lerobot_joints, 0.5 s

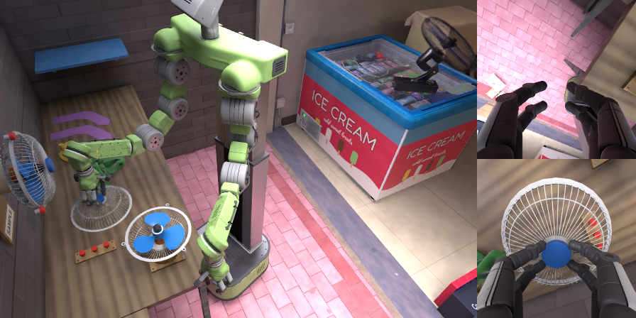R joints -3 9 37 70 112 156 70, 546 -170 184, 1 -1 -100, 69 72 0, 33, tips 19 -22 146, 18 27 147, -18 26 147, -18 -26 147. L joints 35 -21 71 51 135 127 -162, 410 423 125, 0 -1 -100, 13 -99 0, 30, tips 18 23 147, 18 -23 147, -18 -23 146, -18 23 147. Torso joints 823. Base. Camera 717 860 1196, -51 -53 -68, -72 69 0
{"right_j1.pos": -3.5, "right_j2.pos": 9.3, "right_j3.pos": 37.0, "right_j4.pos": 70.1, "right_j5.pos": 112.4, "right_j6.pos": 156.3, "right_j7.pos": 69.7, "right_grip.pos": 26, "right_thumb_x.pos": 19.0, "right_thumb_y.pos": -22.3, "right_thumb_z.pos": 146.0, "right_index_x.pos": 18.4, "right_index_y.pos": 27.0, "right_index_z.pos": 146.9, "right_middle_x.pos": -18.4, "right_middle_y.pos": 26.1, "right_middle_z.pos": 146.9, "right_ring_x.pos": -18.4, "right_ring_y.pos": -26.4, "right_ring_z.pos": 147.1, "left_j1.pos": 34.6, "left_j2.pos": -20.8, "left_j3.pos": 71.0, "left_j4.pos": 51.3, "left_j5.pos": 135.0, "left_j6.pos": 127.2, "left_j7.pos": -162.3, "left_grip.pos": 24, "left_thumb_x.pos": 18.4, "left_thumb_y.pos": 23.0, "left_thumb_z.pos": 146.6, "left_index_x.pos": 18.4, "left_index_y.pos": -22.9, "left_index_z.pos": 146.7, "left_middle_x.pos": -18.4, "left_middle_y.pos": -22.7, "left_middle_z.pos": 146.2, "left_ring_x.pos": -18.4, "left_ring_y.pos": 22.9, "left_ring_z.pos": 146.8, "t1.pos": 822.6, "forward.pos": 0.0, "left.pos": 0.0, "turn_left.pos": 0.0}

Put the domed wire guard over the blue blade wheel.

{"right_j1.pos": -16.6, "right_j2.pos": 1.0, "right_j3.pos": 70.4, "right_j4.pos": 46.9, "right_j5.pos": 104.3, "right_j6.pos": 165.4, "right_j7.pos": 74.5, "right_grip.pos": 15, "right_thumb_x.pos": 18.7, "right_thumb_y.pos": -10.9, "right_thumb_z.pos": 141.8, "right_index_x.pos": 18.4, "right_index_y.pos": 5.2, "right_index_z.pos": 139.2, "right_middle_x.pos": -18.4, "right_middle_y.pos": 6.2, "right_middle_z.pos": 140.0, "right_ring_x.pos": -18.4, "right_ring_y.pos": -4.9, "right_ring_z.pos": 140.1, "left_j1.pos": 34.6, "left_j2.pos": -20.9, "left_j3.pos": 71.0, "left_j4.pos": 51.4, "left_j5.pos": 135.0, "left_j6.pos": 127.2, "left_j7.pos": -162.3, "left_grip.pos": 24, "left_thumb_x.pos": 18.4, "left_thumb_y.pos": 23.2, "left_thumb_z.pos": 147.0, "left_index_x.pos": 18.4, "left_index_y.pos": -23.2, "left_index_z.pos": 146.8, "left_middle_x.pos": -18.4, "left_middle_y.pos": -23.0, "left_middle_z.pos": 146.7, "left_ring_x.pos": -18.4, "left_ring_y.pos": 23.1, "left_ring_z.pos": 147.1, "t1.pos": 822.6, "forward.pos": 0.0, "left.pos": 0.0, "turn_left.pos": 0.0}
